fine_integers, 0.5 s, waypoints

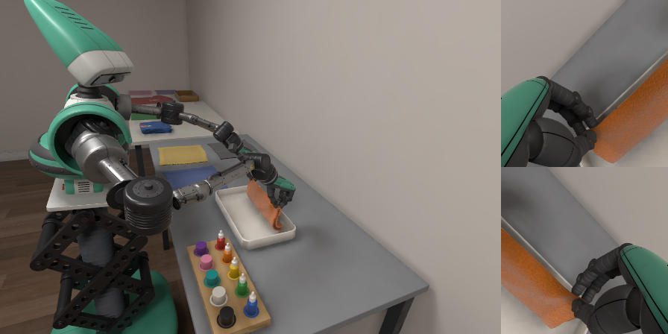R 561 -339 932, 4 -1 -100, 98 18 4, 1, tips 17 42 122, 24 59 125, 7 58 125, -10 43 56, -22 42 51. L 567 -126 931, 5 -1 -100, -97 24 -6, 0, tips 17 -44 122, 25 -59 125, 6 -57 125, -10 -43 56, -22 -42 51. Base. Camera 116 -1014 1446, 40 81 -43, 90 -42 5
56105,-33944,93176,19945,23823,288,105,1691,4246,12223,2406,5871,12459,713,5831,12483,-997,4274,5579,-2165,4157,5110,56659,-12608,93086,-19081,24492,-670,0,1714,-4433,12154,2452,-5861,12455,638,-5706,12452,-981,-4264,5579,-2179,-4160,5115,0,0,0

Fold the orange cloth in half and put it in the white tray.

53029,-33964,90722,19696,23595,693,0,1865,6365,11204,2116,4745,12049,570,4567,11866,-1013,4221,5618,-2129,4155,5116,53622,-12542,90696,-18881,24236,-1073,0,1789,-6334,11233,2183,-4670,11973,555,-4558,11907,-974,-4196,5617,-2121,-4083,5153,-9,24,1
